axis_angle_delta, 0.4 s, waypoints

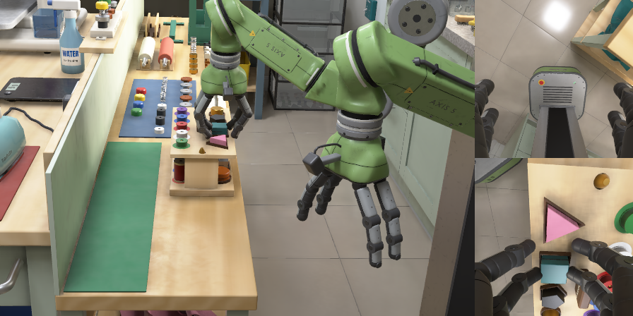R 249 -479 118, -8 -15 -99, 89 -46 0, 39, tips 18 -27 147, 18 27 147, -18 22 147, -18 -21 147. L 387 38 162, 0 0 -100, 0 -100 0, 126, tips 18 74 147, 18 -74 147, -18 -74 147, -18 74 147. Base. Camera 1023 626 636, -55 -74 -40, -81 58 4

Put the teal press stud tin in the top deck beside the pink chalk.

right position: 0.0 0.0 -0.3; rotation: -0.96 -0.17 0.22 0.1; gripper: 3.9; thumb: 0.0 0.0 0.0; index: 0.0 0.0 0.0; middle: 0.0 -0.4 -0.2; ring: 0.0 0.4 -0.2
left position: 0.0 0.0 0.1; rotation: -0.64 -0.77 0.03 0.1
base: 0.0 0.0 0.0
